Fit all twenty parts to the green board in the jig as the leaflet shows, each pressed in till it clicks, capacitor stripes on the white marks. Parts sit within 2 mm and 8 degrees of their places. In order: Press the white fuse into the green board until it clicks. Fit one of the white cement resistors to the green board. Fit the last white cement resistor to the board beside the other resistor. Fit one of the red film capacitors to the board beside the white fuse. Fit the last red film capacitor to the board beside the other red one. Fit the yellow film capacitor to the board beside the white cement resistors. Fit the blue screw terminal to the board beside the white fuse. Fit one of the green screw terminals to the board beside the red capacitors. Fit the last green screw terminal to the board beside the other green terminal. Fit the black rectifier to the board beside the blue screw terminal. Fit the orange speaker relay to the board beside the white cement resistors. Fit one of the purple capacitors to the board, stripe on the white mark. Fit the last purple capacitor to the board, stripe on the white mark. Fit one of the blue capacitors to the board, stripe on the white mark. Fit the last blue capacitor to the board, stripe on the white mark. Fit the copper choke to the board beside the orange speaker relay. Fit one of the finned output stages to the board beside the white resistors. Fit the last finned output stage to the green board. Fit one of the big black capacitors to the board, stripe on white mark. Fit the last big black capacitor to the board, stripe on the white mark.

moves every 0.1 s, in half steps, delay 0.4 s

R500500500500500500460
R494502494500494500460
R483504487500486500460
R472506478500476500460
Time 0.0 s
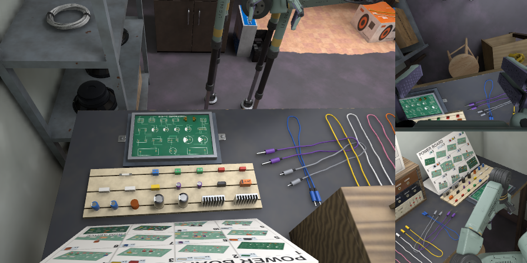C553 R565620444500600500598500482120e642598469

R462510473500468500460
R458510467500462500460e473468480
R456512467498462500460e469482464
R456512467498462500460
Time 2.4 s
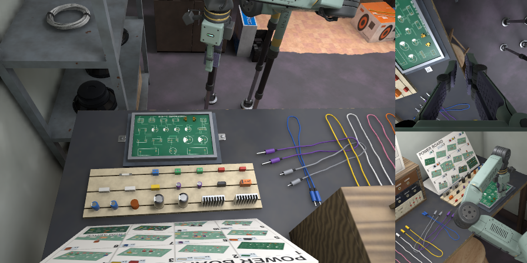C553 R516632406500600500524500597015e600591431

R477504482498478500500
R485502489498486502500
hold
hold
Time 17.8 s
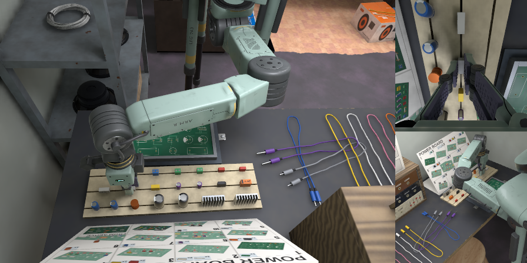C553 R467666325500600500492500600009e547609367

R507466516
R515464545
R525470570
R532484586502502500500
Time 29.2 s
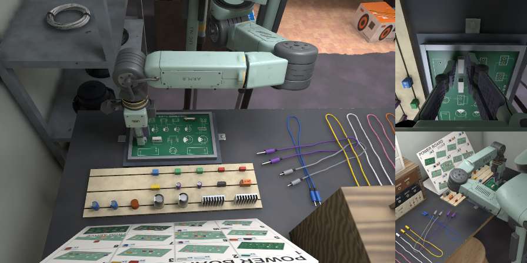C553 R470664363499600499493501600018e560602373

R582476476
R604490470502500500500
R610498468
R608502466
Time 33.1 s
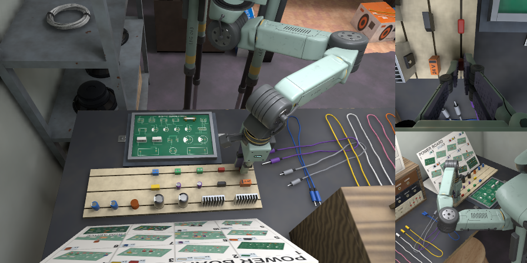C553 R542665342500600499493500600008e607614404

R485466513
R460462533
R439470550
R428486561
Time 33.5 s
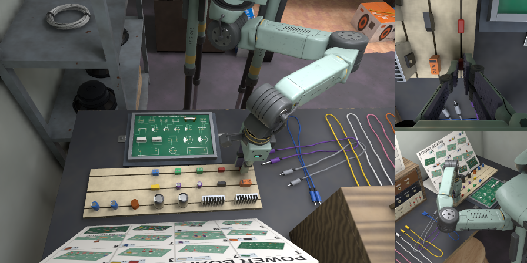C553 R542663342500600499493501600008e607613405

R423496566
R423500566
R423500568
R423500566502502502500
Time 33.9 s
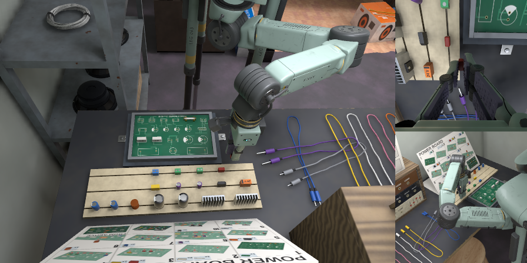C553 R531657352500600499493501600008e605608403

R421500568
R423500566
R426500563
R432502557e451502453
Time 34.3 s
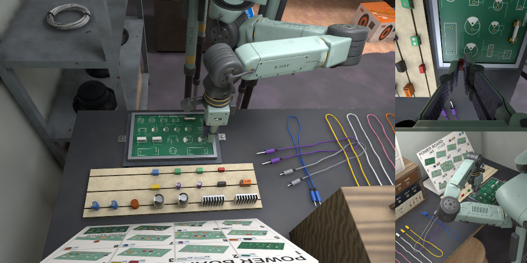C553 R515657366500600499493501600008e599604398

R445506548e456524451
R460514533
R477516520
R489514509
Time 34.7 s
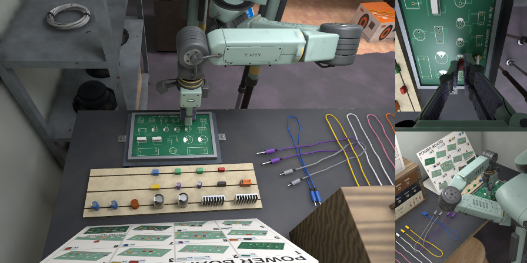C553 R500657379500600499493501600008e589600390

R496510500500500500500
hold
hold
hold
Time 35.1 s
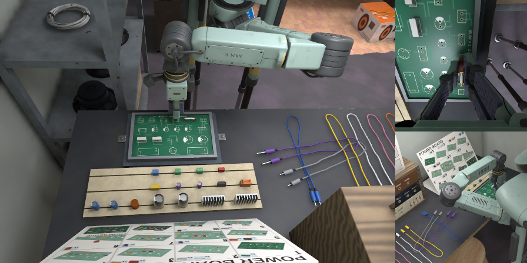C553 R494660384500600500493500600008e584602385

R502500500
R502502500502500498500
R502504500
R500508500
R500510500
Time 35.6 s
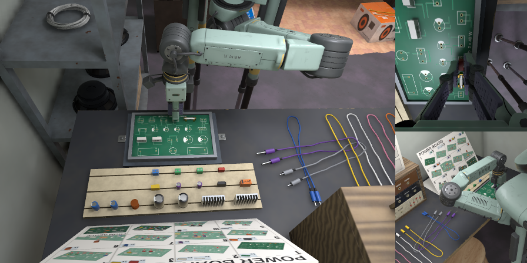C553 R494660384500600500493500600008e584602385

R500510500
R500512500
R500512500
R500512500
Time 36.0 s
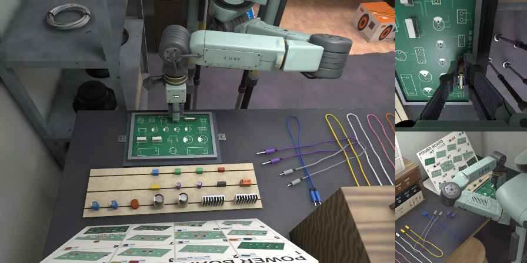C553 R494662384501600501493499600008e584603384

R500516500
hold
hold
R500508500
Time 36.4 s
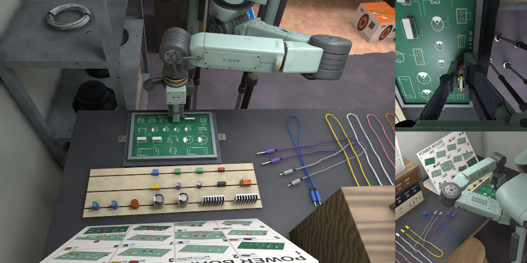C553 R494663384501600500493500600008e584603384

R500502500
R500500500
hold
hold
R500500500500500500510
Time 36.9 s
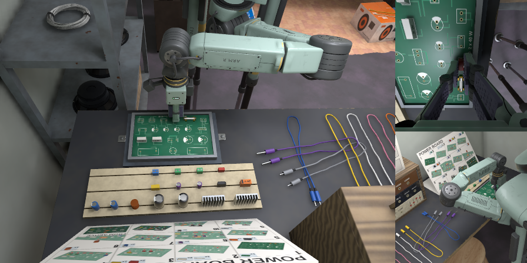C553 R494663384501600500493500600008e584603384

hold
hold
hold
R500492498
R504480496
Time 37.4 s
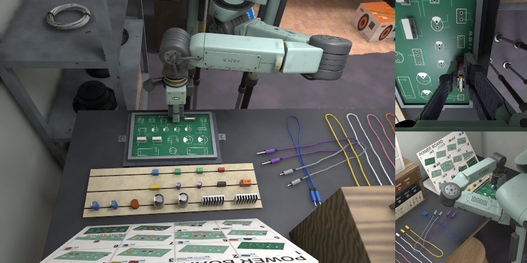C553 R494663384501600500493500600015e584603384

R517474479
R537476453
R551484432
R561494423
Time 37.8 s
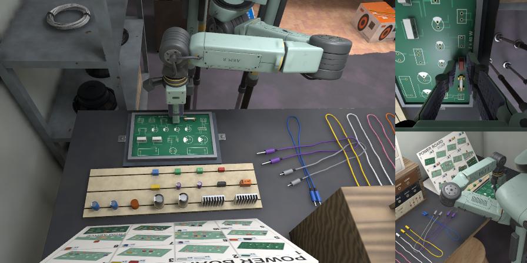C553 R494661383501600500493500600018e584603385

R561500421
R563500421
R563500421498498500500
R563500421
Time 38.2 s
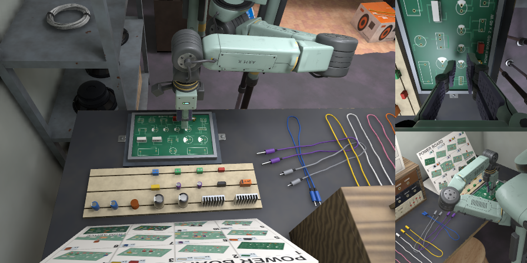C553 R504658371500600501493499600018e591606389

R561502421
R553502432
R544506443
R531512460
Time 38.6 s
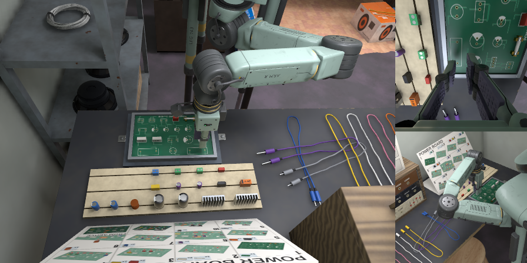C553 R517658354500600501492499600018e597610393

R516516477
R507516489
R502510498
R500504500
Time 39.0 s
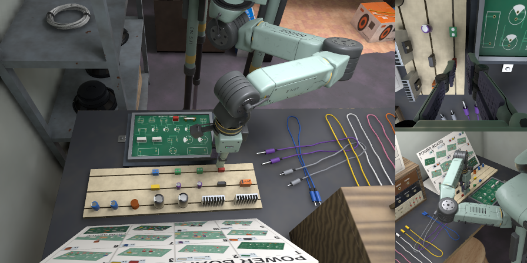C553 R526659342500600501493499600018e599612394

hold
hold
R500510500
R500518500
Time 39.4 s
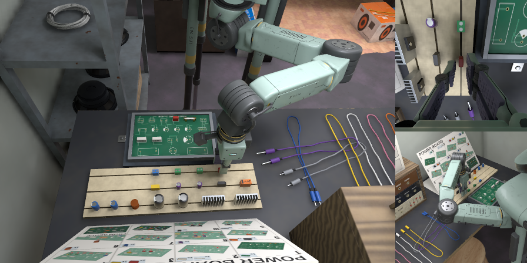C553 R527661341500600500492500600018e599613394

R500518500
R500510500
R500504500
hold
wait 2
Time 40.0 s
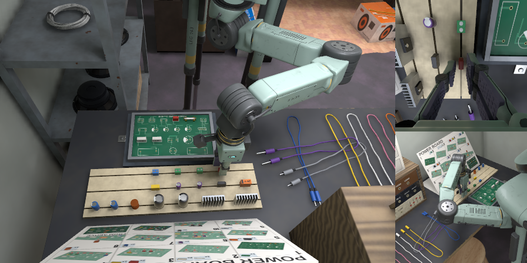C553 R527664341500600500493500600018e599615394

R500500500500500500482
hold
hold
hold
hold
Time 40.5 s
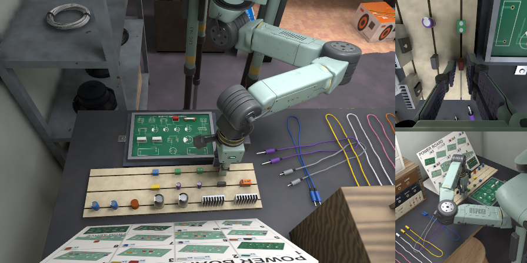C553 R527664341500600500492500600018e600615394

hold
hold
hold
hold
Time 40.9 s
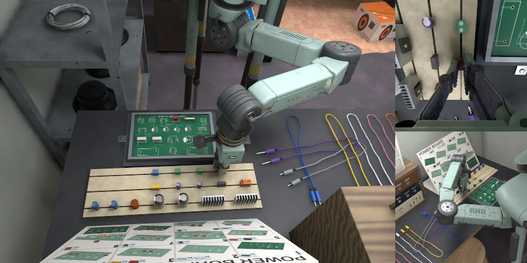C553 R527664341500600500492500600009e600615394

hold
R500490500
R500472500
R485462515
